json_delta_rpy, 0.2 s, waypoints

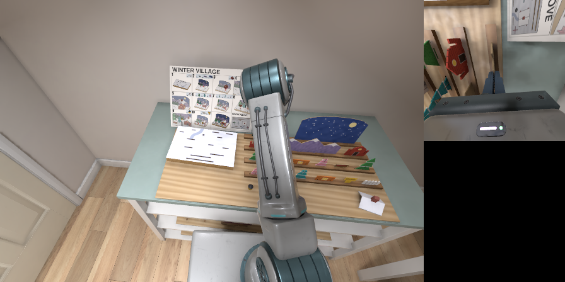R 643 -78 870, 0 -2 -100, 100 -4 0, 2. Base. Camera 1 154 1543, 64 3 -77, 5 -100 0

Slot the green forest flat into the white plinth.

{"arm": {"position": {"x": -2.0, "y": 4.0, "z": 27.7}, "rotation": {"roll": 0.0, "pitch": 0.0, "yaw": 0.8}, "grip": 0.00}}
